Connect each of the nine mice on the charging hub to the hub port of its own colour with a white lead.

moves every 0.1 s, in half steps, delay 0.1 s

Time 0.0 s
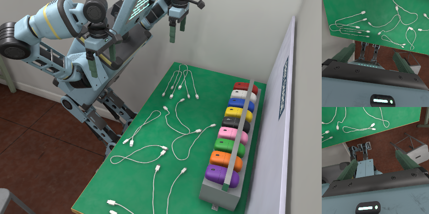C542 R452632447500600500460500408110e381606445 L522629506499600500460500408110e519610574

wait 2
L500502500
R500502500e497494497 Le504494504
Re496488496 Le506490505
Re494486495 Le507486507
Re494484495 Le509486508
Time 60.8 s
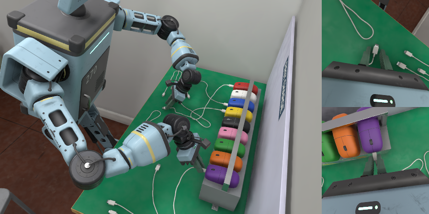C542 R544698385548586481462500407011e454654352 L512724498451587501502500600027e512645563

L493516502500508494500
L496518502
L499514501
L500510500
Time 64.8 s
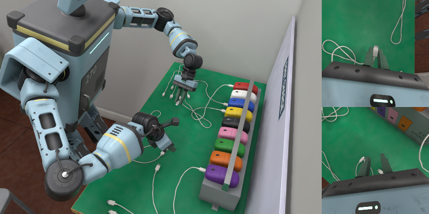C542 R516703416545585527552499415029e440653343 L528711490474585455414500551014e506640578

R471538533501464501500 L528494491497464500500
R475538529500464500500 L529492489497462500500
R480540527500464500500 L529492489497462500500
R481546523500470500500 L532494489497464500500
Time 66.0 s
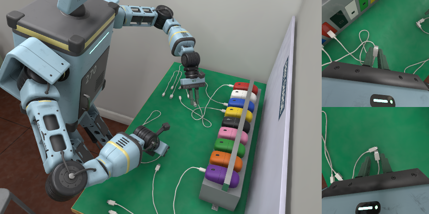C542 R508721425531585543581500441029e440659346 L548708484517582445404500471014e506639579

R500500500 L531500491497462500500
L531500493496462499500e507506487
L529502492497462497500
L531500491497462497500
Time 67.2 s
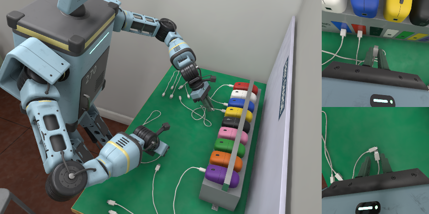C542 R508721425531585543581500441029e440659346 L568712478555579473457500410014e510651562

L546536483500488497500
L534534488
L517528494
hold
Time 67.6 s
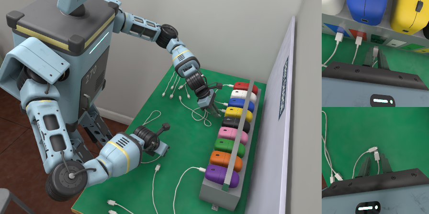C542 R508721425531585543581500441029e440658346 L576719475557579477462500408014e511654554

L500502500
hold
hold
R503508500500500500497 L504500496
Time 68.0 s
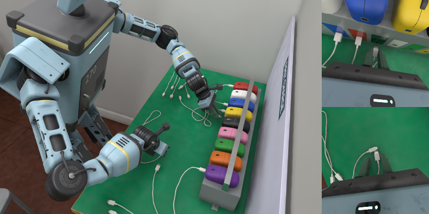C542 R508721425531585543581500441029e440658346 L576719475557578476462500408014e511654554

R506516500 L508500494
R506520500 L513500493
R504520498 L511500494
R500516500 L511498494
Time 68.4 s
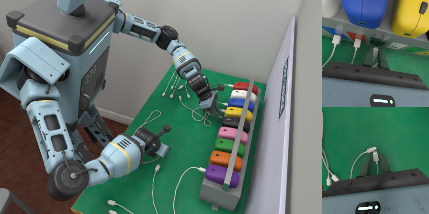C542 R509724425531585543581500441026e441660347 L578719474557579476462500408014e512654552

R500512500 L514498494
R500506500 L515500492
R500502500500500500474 L517500494
L518500492500500500500
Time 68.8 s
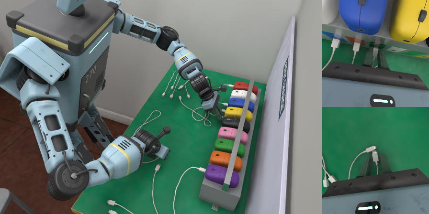C542 R509726425531585543581500441024e440661348 L580719473557579477462500408014e512654550

L522500491
L524500489
L528500488
L531500488
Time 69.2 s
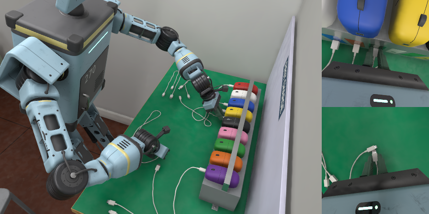C542 R509726425531585543581500441014e440661348 L581719473556580477462500408014e513654548

L527500489
L514500494
L500500500
L497500500e500498511
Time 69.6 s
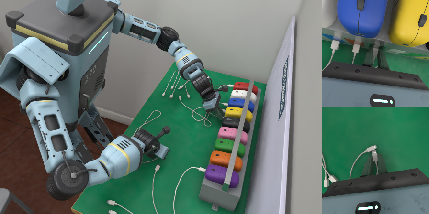C542 R509726425531585543581500441014e440661347 L581719473556579477462500408014e512654549

hold
hold
hold
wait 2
R501488501500504500500 L497500500500500500516
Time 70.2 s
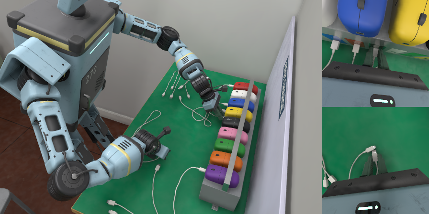C542 R510726425531585543581500441014e441661347 L581719473557579477462500408014e513653549

R504474498500508500500 L497498500500500500515
R511464497500520500500 L490486505
R518462495500530500500 L485472513500502500500
R523464497500536500500 L467462526499510501500
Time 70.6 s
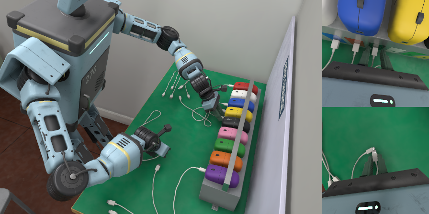C542 R511720424535585539574500433014e440660347 L579717473557579477462500408029e513652552

R525468496500538500500e510502507 L452458537500520503500
R530472495501538499500 L447464541501528501500
R532472492501538499500 L449474540501536501500
R534478491500538500500 L447484541503540503500
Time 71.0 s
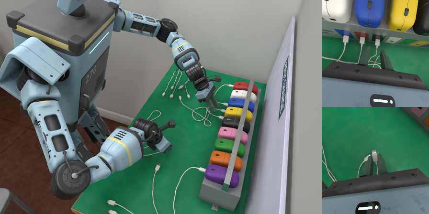C542 R517714423545584529553500415014e443661349 L569709481552579468447500415029e509647568

R537478490499538499500 L449484542502540504500e476462569
R539480490499538499500 L447490544502538504500e475462564
R539482490500538500500 L446492545503538503500
R541486492500538500500 L442498547503540503500
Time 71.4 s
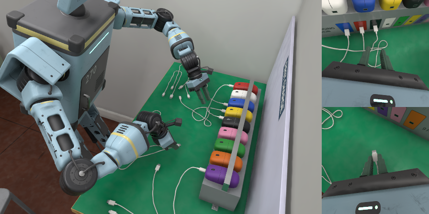C542 R525709421552584515527500404014e448664354 L558706490539581456425500434029e503640583

R542488490499538499500 L443496548503540503500
R542492490499538499500 L442502550503538503500
R541496489500538500500e534506534 L443504548503538503500
R539500490500538500500e532504536 L443508548503540503500
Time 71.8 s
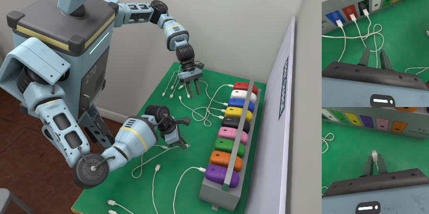C542 R534707419554584499499500400014e455666362 L545705500525582448410500457029e495635593

R539502490499538499500e531506540 L445510547503540500500
R542508487499538499500e531508543 L449514545503540500500
R543518486500536500500e531508543 L450520544504540501500
R546530486500526500500 L453522541504540501500
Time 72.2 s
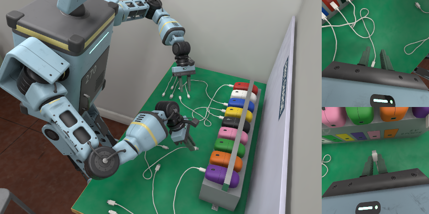C542 R543708417552584484471500404014e462668371 L534708510509583445401500485029e488633600

R545540487499512499500 L456524538504540501500
R532536492500504497500 L460526534503540500500
R515526495 L464532529503538500500
R506514497500500500500 L470538526503532500500
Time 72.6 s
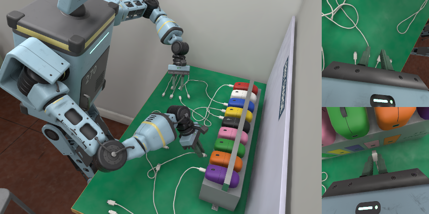C542 R551715414551584479462500408014e464669376 L525713518493584446401500514029e485634602

L477544522503526500500
L488538513501516501500
L495528506500506500500
L497516500
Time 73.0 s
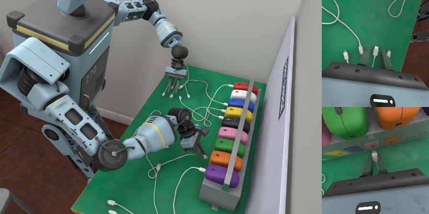C542 R551717414550584479462500408014e465670376 L521721522484585449404500529029e486637601

hold
hold
hold
L501500501500500500497
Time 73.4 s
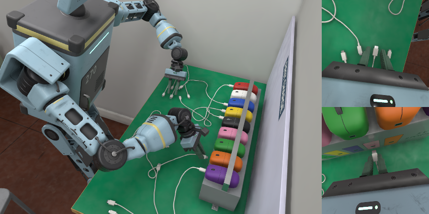C542 R551716414550584479462500408014e464670376 L520722522485585449404500529029e486637601

R504500498 L499506501500500500497
R508502497 L496514502
R511502497 L496520502
R511500497 L497522500
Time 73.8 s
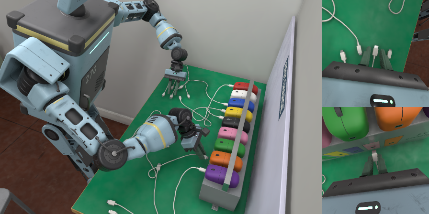C542 R552717413550584479462500408014e465669377 L520724522485585449404500529026e486638601

R513500495 L499516499e508500494
R513500495 L500510500
R514500494 L501508501
R517500494 L501508501500498500474
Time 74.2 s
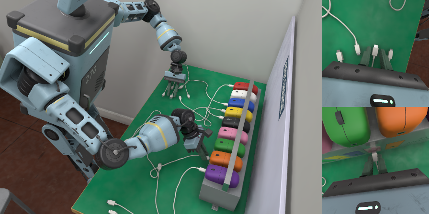C542 R555717413550584479462500408014e466669378 L519727522484585449404500529026e487638600

R520500491
R522500491
R524500489 L508508497501500499500
R528500488
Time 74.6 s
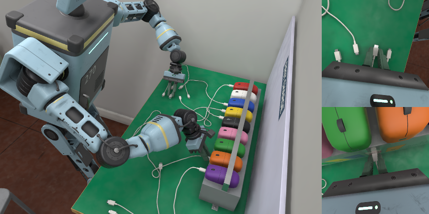C542 R556717412549585479462500408014e467668379 L518727522484584449404499529014e487638600

hold
R525500488
R511500494
R499500499
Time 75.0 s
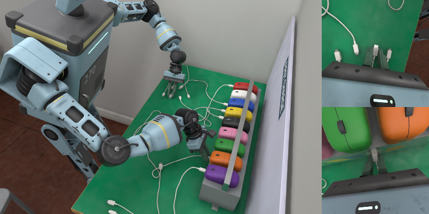C542 R556717412548585480462499408014e467668379 L518727522484585449404499529014e487638600

R496500502
hold
hold
R500500500
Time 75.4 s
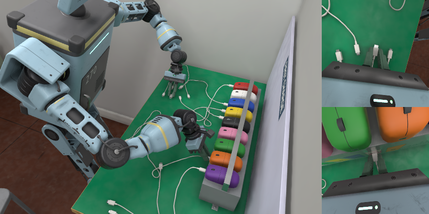C542 R556717412551584479462500408014e466669378 L519727522484585449404499529014e487638600

hold
hold
hold
R500500500500500500500
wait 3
R500500500500500500516 L504506498
L504494496501496499500
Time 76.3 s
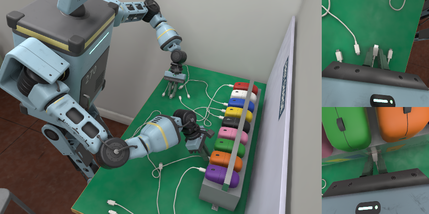C542 R556717412551583479462500408018e466669378 L519727522484585449404499529014e487638600

R499500501500500500511 L507478490501492499500
R486496506 L509462479499484499500
R466490512 L513456469499472499500
R444476519501494501500 L517460461500466500500
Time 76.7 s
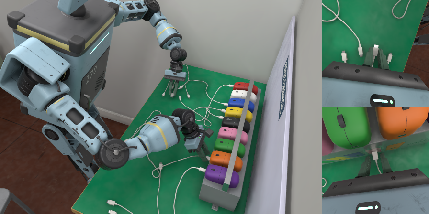C542 R553716413551583479462500408029e465670377 L521720518491585448401500517014e486636601

R433466525501484501500 L520466456499464501500
R438464522500474500500 L523470447497462500500
R450470516499466501500e475484451 L525472441499462499500
R456472508500462503500 L527476437499464499500
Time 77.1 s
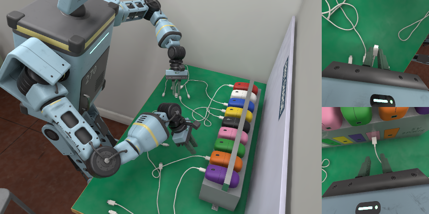C542 R540709418554584488479500402029e459669368 L526713507505584447400500490014e490635598

R462474505501460501500 L529478434499462499500
R462476502500460500500 L529482431499462501500e543510455
R462476500500462500500 L532484428499462501500
R463480498501462501500 L533486427499464499500
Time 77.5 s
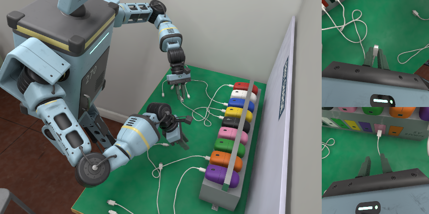C542 R531703418554584504508500400029e452665357 L533709493519584450407500464014e499638589

R463484495501462501500 L533488427499464499500
R463488493500462500500 L535490425499462499500
R464492488499462501500 L533492424500462500500
R464498485500460503500 L533496424500464500500
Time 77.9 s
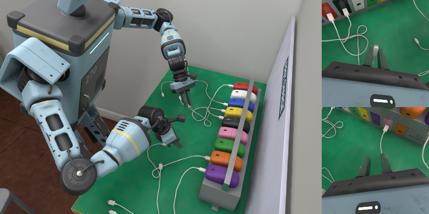C542 R523700417550584519536500407029e445659349 L540707477532584457420500440014e507644574

R463502484501460501500 L532498426499464499500e533522413
R463508484500462500500 L532500428499464499500
R464512483500462500500 L533502430499464499500
R467516480500462500500 L533506433499464499500
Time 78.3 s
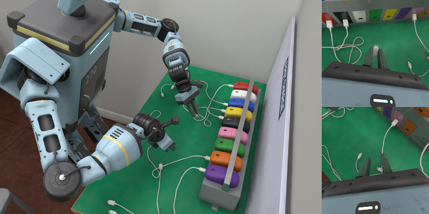C542 R515701414543584533561500421029e437654342 L547707461543584466438500421014e513649555

R470520480500462500500 L532510434499464499500
R470526480499462501500 L535518428500468500500
R471530481499460501500 L538524425500472500500e497512393
R474536481500460500500 L536532435499484499500
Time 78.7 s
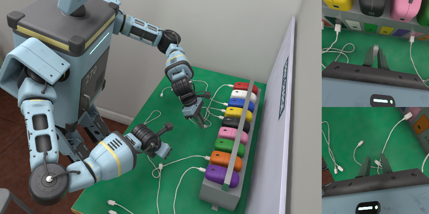C542 R509707409531585543581500441029e431652339 L555711446549584478459500409014e514653533

R477542481500464500500 L534536450499494499500
R478550485499470501500 L522534471
R483552486500476500500 L512524487
R488544492500486500500 L506512497
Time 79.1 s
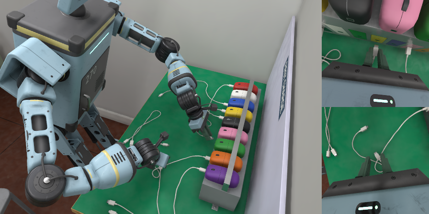C542 R505717406521585549592500461029e430653339 L560718438551584479462500408014e512656522

R496530496500494500500
R500516500 L501500501
R500506500
hold
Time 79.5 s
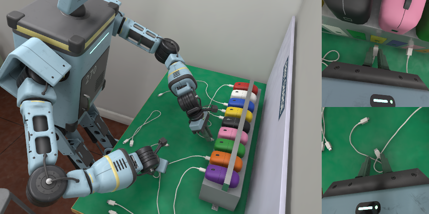C542 R504721405519585550593500463029e430655340 L561718438551584478461499408014e512656522

hold
L504500498
L508500497
L511500494
L511500494
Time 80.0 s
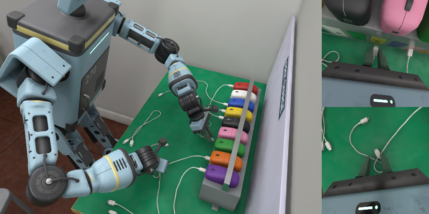C542 R504721405519585550593500463029e430655340 L562718438551584479462500408014e512656521

L511498494
L513498493
L514500494
L517498494
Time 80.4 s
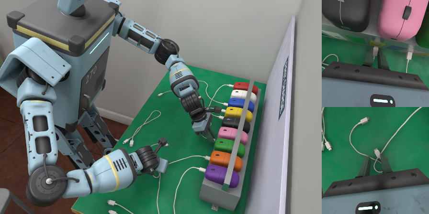C542 R504721405519585549593500463029e430655340 L564719437550584479462500408014e511655519

L518498492
L521498492
L522498491
L528498488498500496500
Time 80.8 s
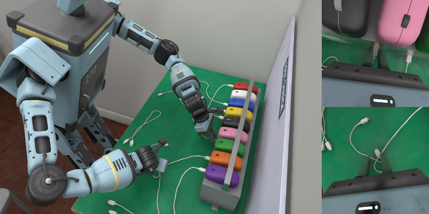C542 R504721405519585549593500463029e430655340 L566718436549585479462500408014e511655516

hold
L525498491
L513500495
L499500501
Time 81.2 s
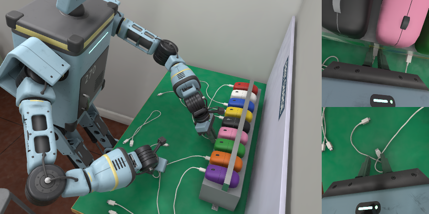C542 R504721405519585549593500463029e430655340 L566718436548585480462500408014e511655516

L496500502e505498515
hold
L497498500
hold
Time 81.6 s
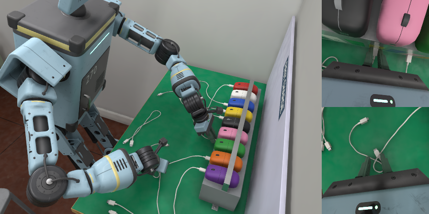C542 R504721405519585549593500463029e430655340 L565719436551584479462500408014e512655518

L500500500
hold
hold
hold
R500488503500504500497 L499500501500500500516
